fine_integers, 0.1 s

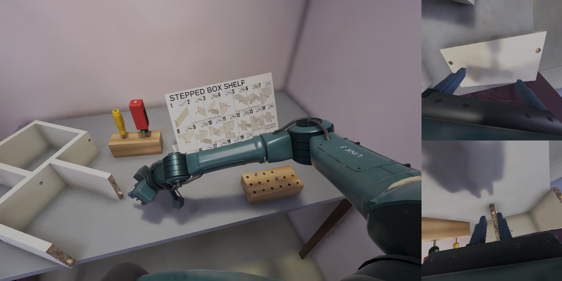R 502 50 77, 43 57 -70, -77 63 3, 23. L 551 542 63, 13 14 -98, -75 66 0, 110. Base. Head -22 42. Camera 107 -31 578, 69 -28 -67, -37 -93 0
50216,5026,7693,-10114,21745,4674,2300,55096,54169,6257,-12184,27040,1125,10958,0,0,0,-3823,7331

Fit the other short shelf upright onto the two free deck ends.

50211,5026,7689,-10116,21740,4679,2300,55165,54228,4475,-12156,27007,1131,10958,-3,-6,-2,-3821,7325
